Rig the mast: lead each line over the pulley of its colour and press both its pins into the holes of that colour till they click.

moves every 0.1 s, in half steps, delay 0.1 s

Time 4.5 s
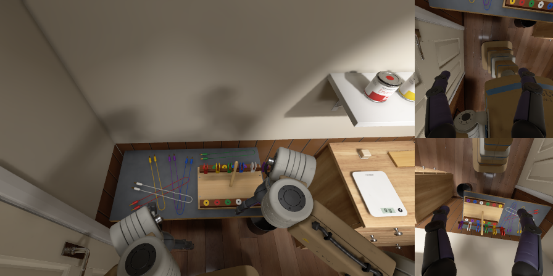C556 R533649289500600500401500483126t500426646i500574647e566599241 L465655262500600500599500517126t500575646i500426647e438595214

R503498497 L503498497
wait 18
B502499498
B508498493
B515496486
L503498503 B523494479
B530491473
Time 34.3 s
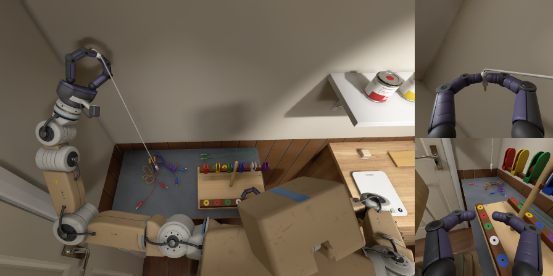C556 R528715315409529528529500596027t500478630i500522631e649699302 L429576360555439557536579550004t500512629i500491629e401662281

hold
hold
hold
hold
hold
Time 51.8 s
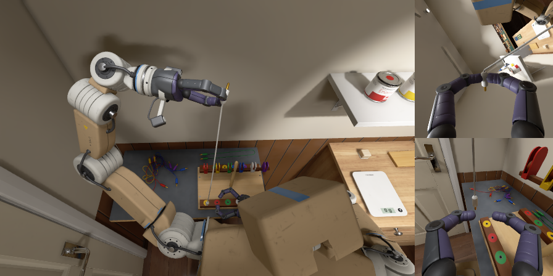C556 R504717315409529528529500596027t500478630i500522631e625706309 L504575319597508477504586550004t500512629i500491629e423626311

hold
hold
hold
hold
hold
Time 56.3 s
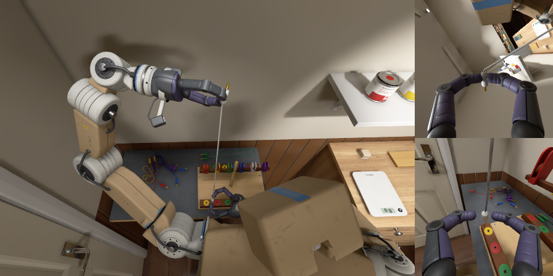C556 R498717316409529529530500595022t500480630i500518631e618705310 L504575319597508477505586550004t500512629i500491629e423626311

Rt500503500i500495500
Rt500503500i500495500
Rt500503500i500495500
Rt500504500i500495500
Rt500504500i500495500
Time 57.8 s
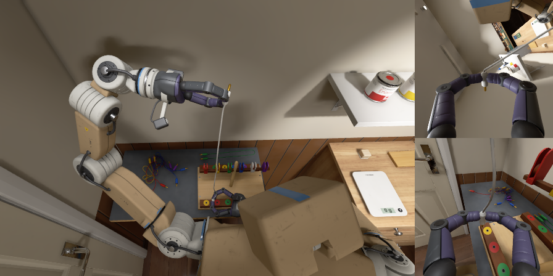C556 R499717317409529529530500595005t500487629i500508629e619705310 L507580320599508486500586550004t500512629i500491629e421628310

R538508507500504500500 L550552515499462502500
R558514512500508500500 L563550521499458502500
R568516514499508502500 L571548526501456503500
R570518515499508502500e566506474 L575544528502456501500
R570518515499508502500e565502472 L575542528500454500500
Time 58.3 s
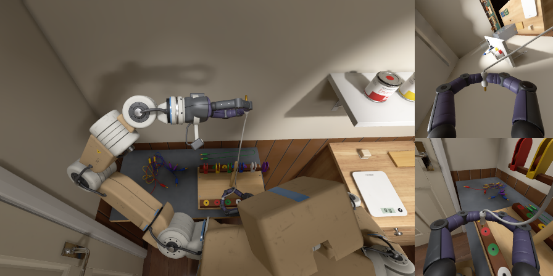C556 R514721321411529534536501593005t500487629i500508629e633707305 L524593328597509523481586547004t500512629i500491629e418629308

R568520514499510502500e562502469 L571540526500456500500
R568524514499510502500 L566536524500460500500
R556534511 L549526517500470500500
R546544509500504500500 L537518510502478501500
R526544504 L518508503502488501500
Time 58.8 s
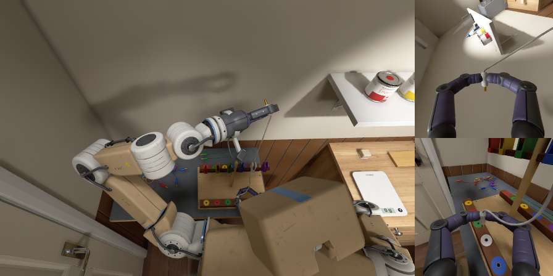C556 R528729324413529539541502591005t500487629i500508629e646709296 L536600334588509547469586540004t500512629i500491629e427619308

R513536501
R503520499
L501498498
hold
R501498498
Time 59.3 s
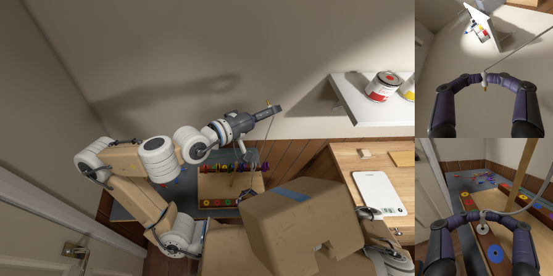C556 R529734325413529540542502591005t500487629i500508629e647711293 L537601335587509549468586540004t500512629i500491629e428617308

hold
hold
hold
L501498496
hold
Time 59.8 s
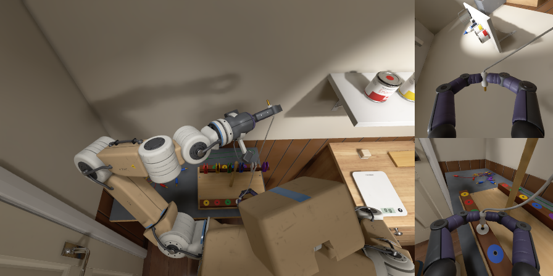C556 R529734325413529540542502591005t500487629i500508629e647711293 L537601335587509549468586540004t500512629i500491629e428617308

hold
L501498496
hold
hold
hold
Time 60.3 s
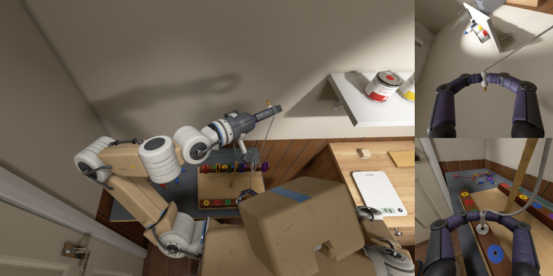C556 R529734325413529540542502591005t500487629i500508629e647711293 L537601335587509549468586540004t500512629i500491629e428617308

hold
hold
hold
hold
hold
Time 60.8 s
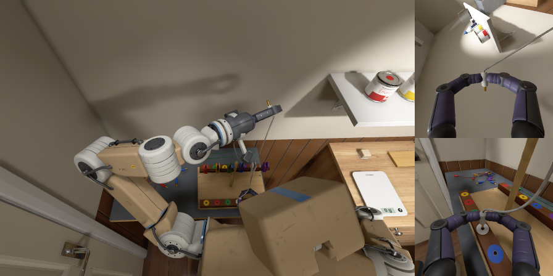C556 R529734325413529540542502591005t500487629i500508629e647711293 L537601335587509549468586540004t500512629i500491629e428617308

R501502498
R499508497
R499510497
R501510498
R501510498
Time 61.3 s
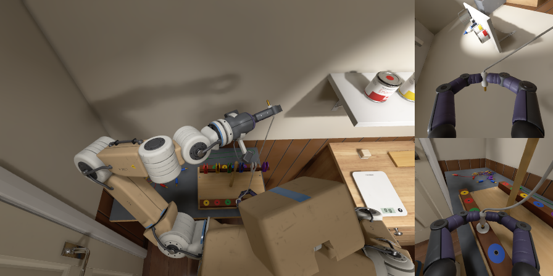C556 R529737325413529540542502591005t500487629i500508629e647712292 L537601335587509549468586540004t500512629i500491629e428617308

R501510498 L501498496
R501510496
R501512496
R501514496500500500500
R501514498
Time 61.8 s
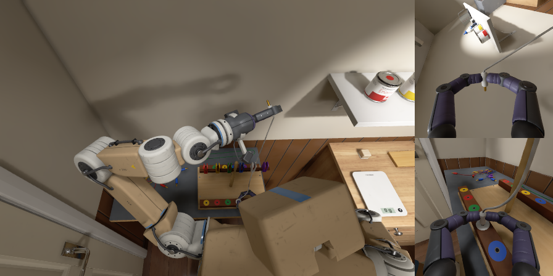C556 R529739325413528540542502591005t500487629i500509629e646713291 L537601334587509549468586540004t500512629i500491629e428617308

R501518496
R501520496
R501518496
R501518496
hold
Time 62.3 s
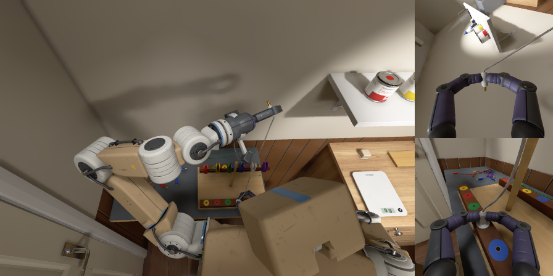C556 R529741325412527540542502591005t500487628i500509629e646714290 L537601334587509549468586540004t500512629i500491629e428617308

hold
R501508496
R501502496e500496504
R501502496e500496504
hold
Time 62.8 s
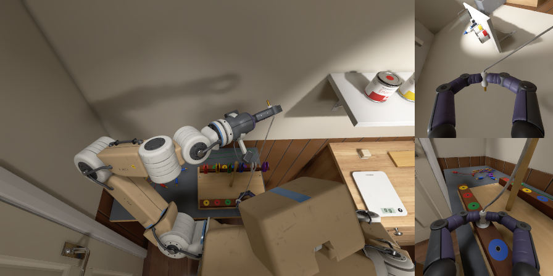C556 R529741325413528540542502591005t500487629i500509629e646713291 L537601335587509549468586540004t500512629i500491629e428617309

hold
hold
hold
hold
hold
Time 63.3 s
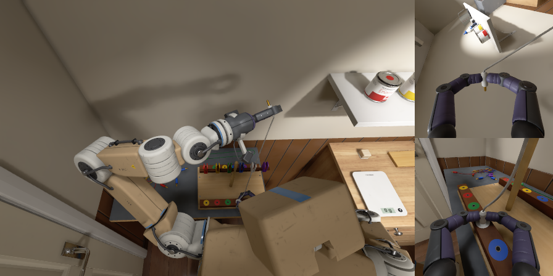C556 R529741325413528540542502591005t500487629i500509629e646713291 L537601334587509549468586540004t500512629i500491629e428617308

R501500496t500513492i500479486 L511500515
R501496498t500504498i500493497 L521500534
Rt500499500i500501500 L534504554e525500529
Rt500497500i500502500 L541504566
Rt500495500i500505500 L545506571
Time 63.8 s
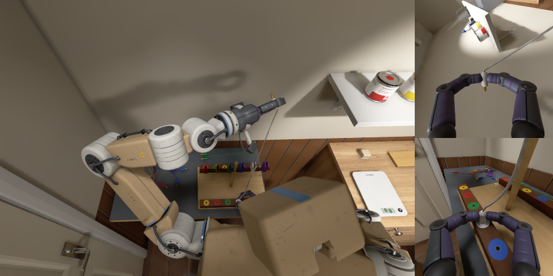C556 R529741325413529540542502591009t500485629i500511630e646713291 L543602345587509549468586540004t500512629i500491629e433617314

R501494496t500490500i500512500 L544508573
R512482492t500492501i500512500 L546512574501498498500
R525466486t500497501i500507501 L546516574
R535446482500498500500 L547522572e541516538
R540432479500496500500t500502500 L545526572e540518535
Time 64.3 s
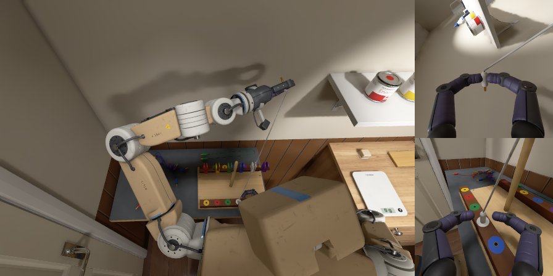C556 R534733322413529539541502591029t500477630i500522631e651710291 L556607367587509549468586539004t500512629i500491629e444621325

R535420477503492499500 L543530571
R518418477503488499500i500499500 L541532570
R484432476503486499500e499450547 L531536573
R455454478501488498500 L515542571
R447470481501490498500 L493562549494502500500
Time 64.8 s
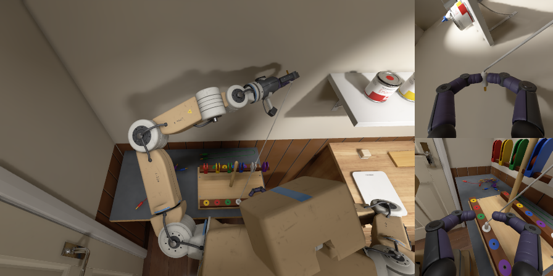C556 R534718317410529532533500594027t500478630i500521631e654698299 L564616385587509549468586539004t500512629i500491629e453628334

R459480488500492500500 L476586523486504499500
R477490493 L467602502472506495500e459558512
L464612492455508493500e457560506
L464614488442508488500e457566505
L466616489435508485500e462572504
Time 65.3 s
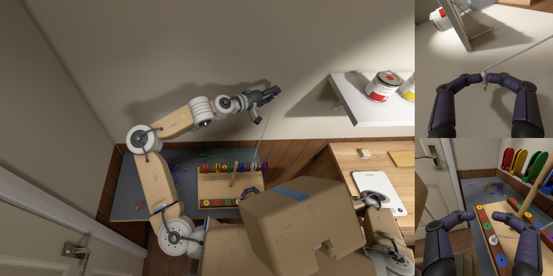C556 R528715316409529529530500595027t500478630i500521631e649698303 L556643387590518540475596513004t500512629i500491629e443643337

R501498498 L468614488429508483500e465574501
L474612485428506482500e477568499
L479612481425504483500
L485608479425504483500
L490606477425504483500
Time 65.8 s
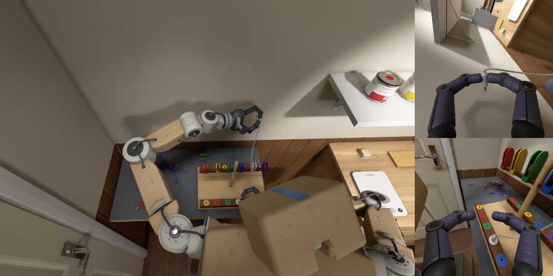C556 R528715316409529529530500595027t500478630i500521631e649698303 L550673383595524522490587451004t500512629i500491629e436661336

L497608475423504482500
L502608473424502485500
L506614468423502487500
L511614466427500488500e519570495
L518614466432498492500
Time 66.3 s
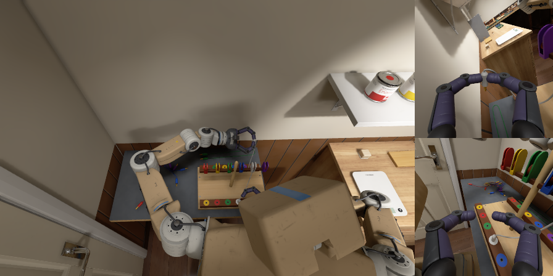C556 R528715316409529529530500595027t500478630i500521631e649698303 L550702376598519505497537407004t500512629i500491629e438680334

L528614466438498495500t500482488i500527479
L536606469449498497500
L533594476468498498500
L524580484
L513560490499500502500
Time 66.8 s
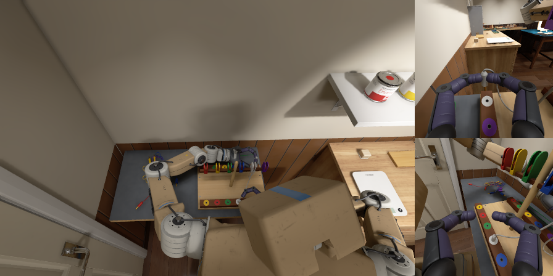C556 R528715316409529529530500595027t500478630i500521631e649698303 L557729369599517499499500400004t500511629i500491630e447696332

L504540495
L501518498
hold
hold
hold
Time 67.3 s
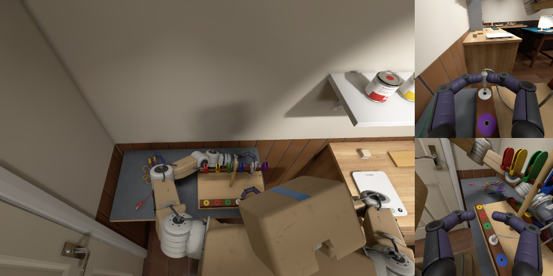C556 R528715316409529529530500595027t500478630i500521631e649698303 L558734369598518499499501400004t500511629i500491630e449699332

hold
L498496499
hold
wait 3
L501502498
L503508499
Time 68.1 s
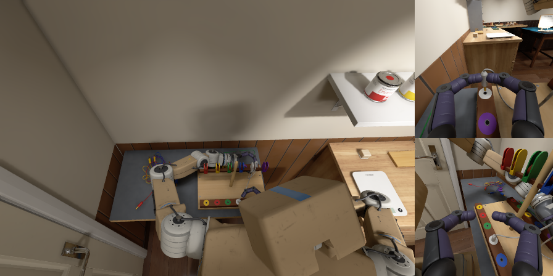C556 R528715316409529529530500595027t500478630i500521631e649698303 L558735369598518499499501400004t500511629i500491630e449699332

L501510498
L501508498
L499506497
L499504497
L494502498
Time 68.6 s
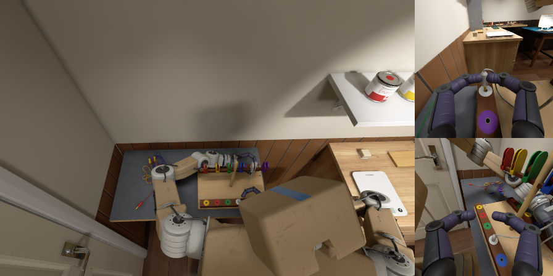C556 R528715316409529529530500595027t500478630i500521631e649698303 L558737369598518499499501400004t500511629i500491630e450700332

L493502497
L492502499
L492504499t500482487i500528477
L494506498
L496510499
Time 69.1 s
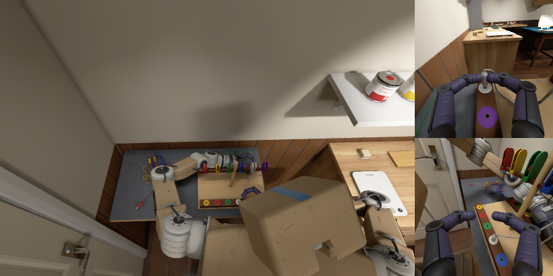C556 R528715316409529529530500595027t500478630i500521631e649698303 L557738369598518499499501400004t500511629i500491630e450700331

L499512497
L497514497
L496518499
L496520499
L497518497
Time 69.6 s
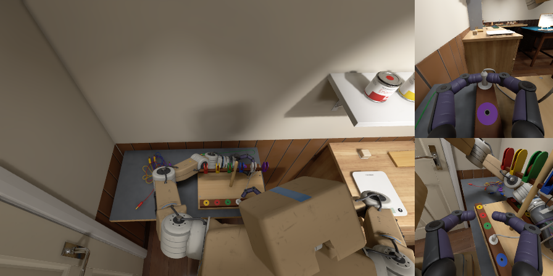C556 R528715316409529529530500595027t500478630i500521631e649698303 L557741369599517499499501400004t500511629i500491630e451701331

L497520497
hold
L496518499
L496512499e501496503
L496506499
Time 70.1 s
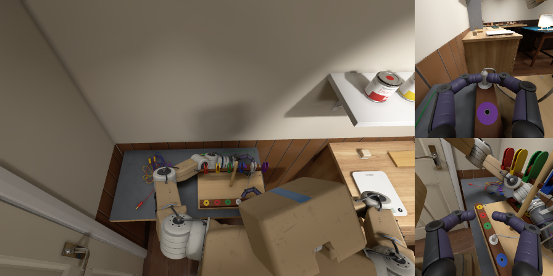C556 R528716316409529529530500595027t500478630i500521631e649698303 L557741369599517499499501400004t500511629i500491630e452701331

L496504499
hold
hold
L499500497t500490494i500516490
L501496498t500501500i500501500
Lt500502500i500498500
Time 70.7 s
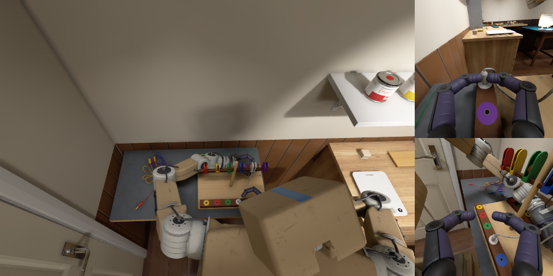C556 R528715316409529529530500595027t500478630i500521631e649698303 L557741369598518499499501400005t500512629i500491630e451701331

Lt500504500i500496500
Lt500509500i500489499
L499494497t500511501i500488500
L482490497t500506500i500492500
L458488498t500501500
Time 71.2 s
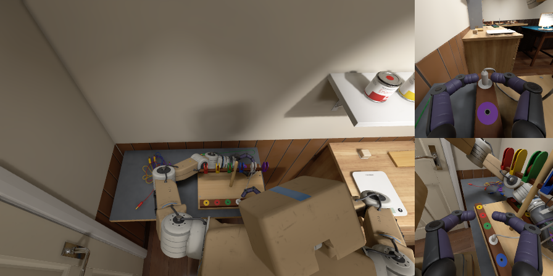C556 R528715316409529529530500595027t500478630i500521631e649698303 L556740369598518499499501400027t500523630i500480630e450700331

L432484499t500498500
L415482498
L396476497
L383474497i500501500
L374474498e430460470
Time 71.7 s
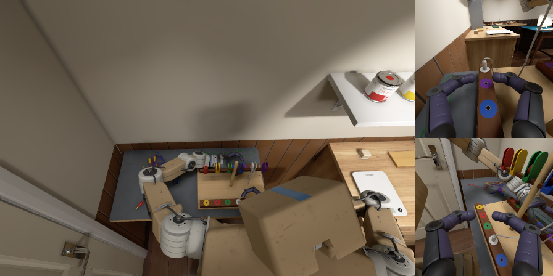C556 R528715316409529529530500595027t500478630i500521631e649698303 L535736369598518500500501400027t500522630i500478630e433694325

L373474499503502499500e438456471
L378474499511502504500
L389476497523502511500
L408476498546508520500
L434480498563514527500
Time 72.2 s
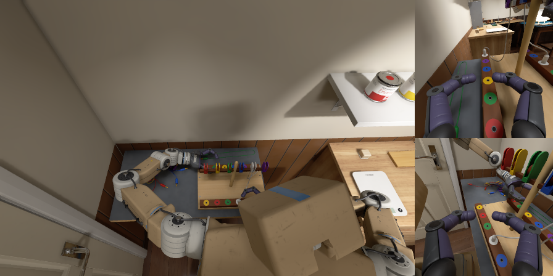C556 R528715316409529529530500595027t500478630i500521631e649698303 L504731369597523502499513401026t500522630i500479630e417681316

L447484498572518531500
L454486497573522533500
L458488496570526534500
L460490497568530535500
L462490498568536535500
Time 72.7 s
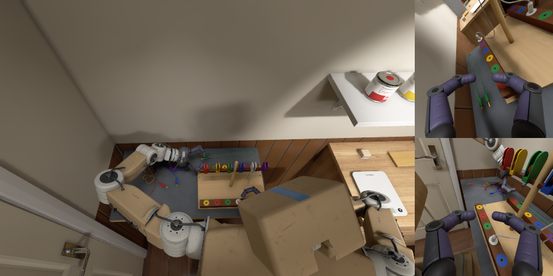C556 R528715316409529529530500595027t500478630i500521631e649698303 L490728369588547507471564429026t500522630i500479630e411669312

L464492499565538537500
L467494498563542538500
L467496498558546538500
L468496498555550539500
L471498497549550539500e506472513
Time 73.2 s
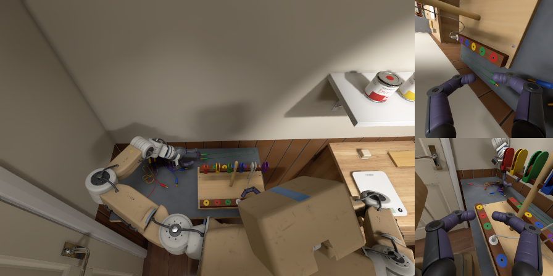C556 R528715316409529529530500595027t500478630i500521631e649698303 L480728369572569510432573488026t500522630i500479630e410663310

L469500496547554540500e509470514
L469502496544558541500
L469506496540562541500
L471508497532562543500
L470512499528564543500
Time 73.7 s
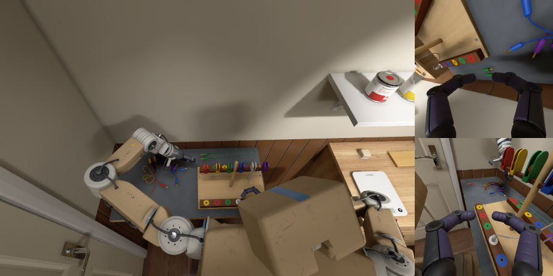C556 R528715316409529529530500595027t500478630i500521631e649698303 L471730369549586510422539550026t500522630i500479630e413657314

L472516500524566544500
L475520499518566542500
L477526497512564541500e544478546
L482530497505556536500e543480543
L487530499501546530500
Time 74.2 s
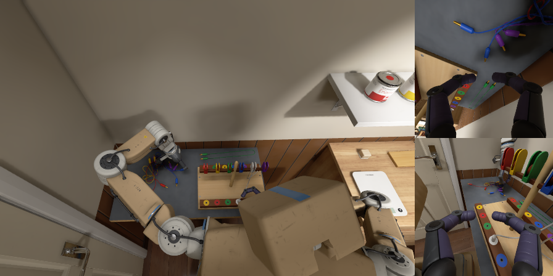C556 R528716316409529529530500595027t500478630i500521631e649698303 L463737369519598505457504590026t500522630i500479630e422651324

L494532498499526519500
L497530497
L500520496
L501506498500500500500
hold
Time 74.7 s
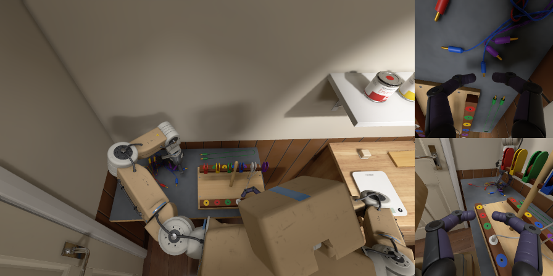C556 R528715316409529529530500595027t500478630i500521631e649698303 L461744369509600502472500596026t500522630i500479630e426653328

hold
L501496496
hold
L501504496500498500500
L503520497502496501500
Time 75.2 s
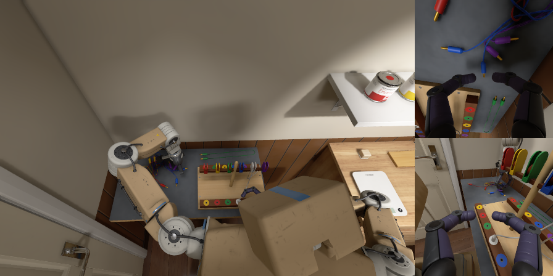C556 R528715316409529529530500595027t500478630i500521631e649698303 L461744369509600502472501596026t500522630i500479630e426653328

L503532497502496501500
L502538494
L501536496500498500500t500495500i500505500
L501532496
L503520499i500505500
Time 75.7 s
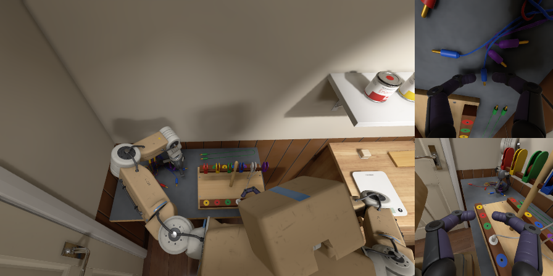C556 R528716316409529529530500595027t500478630i500521631e649698303 L461754369509600502470500595019t500518630i500482630e427658329

Lt500497500i500505500
L501498496502500501500i500505500
L501498496t500497500i500505500
Lt500497500i500505500
Lt500497500i500505500
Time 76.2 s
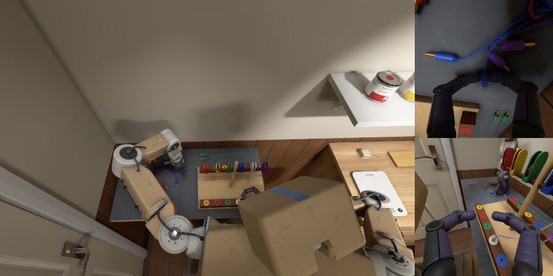C556 R528715316409529529530500595027t500478630i500521631e649698303 L461755369508600503470500595010t500515630i500488630e427659329

Lt500498499i500505498
Lt500491494i500515490
Lt500484489i500524481
Lt500483487i500525479
Lt500482488i500526480
hold
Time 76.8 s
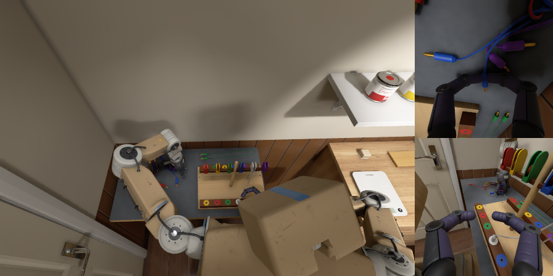C556 R528715316409529529530500595027t500478630i500521631e649698303 L461756369508600503470500595004t500512628i500491629e427659329

Lt500483489
L501492498
L501484498
L501470498
L501454496
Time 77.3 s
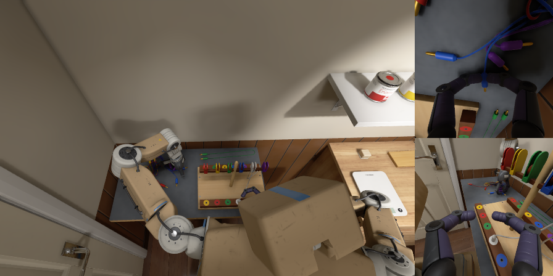C556 R528715316409529529530500595027t500478630i500521631e649698303 L461753369508600503470499595004t500512628i500491629e426657329

L500434496501496496500
L496414494506492490500
L490396492511486483500e451466444
L485380490518480475500
L481366488524474466500
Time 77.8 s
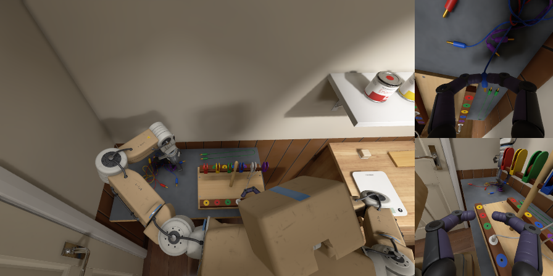C556 R528715316409529529530500595027t500478630i500521631e649698303 L459727368522596516458494591004t500512628i500491629e416650316

L475360486527470459500
L474360485528466451500
L474364485531464443500
L472362483533466438500
L472362483532470440500
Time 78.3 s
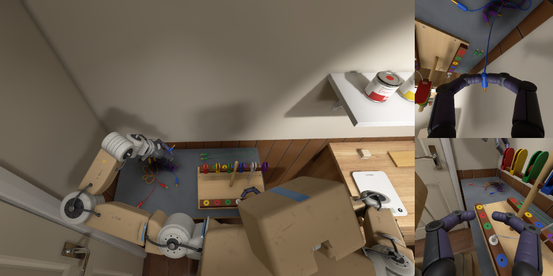C556 R528716316409529529530500595027t500478630i500521631e649698303 L453694366549573547433497574004t500512628i500491629e401663286

L474362485532474446500
L475362488530480452500
L475358488530484458500
L477358489527488465500e501512496
L480358490524492466500e501500509
